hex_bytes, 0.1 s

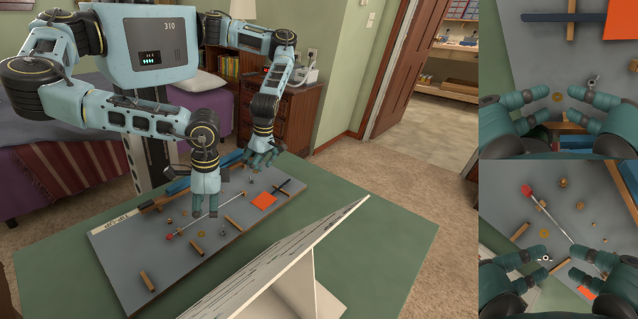R -65 426 429, -1 100 1, -3 -1 100, 27, tips 19 -22 109, 19 22 109, -19 22 109, -19 -22 109. L 81 458 659, 0 100 0, -73 0 -68, 21, tips 19 18 109, 19 -19 109, -19 -19 109, -19 18 109. Base. Camera 1274, 2 54 84, 100 -3 0

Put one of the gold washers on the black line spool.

7F67BD8257FD806840C1F800800800800800800800800800800800800800800800800800800D07800800800800800800800800800800800800800800800
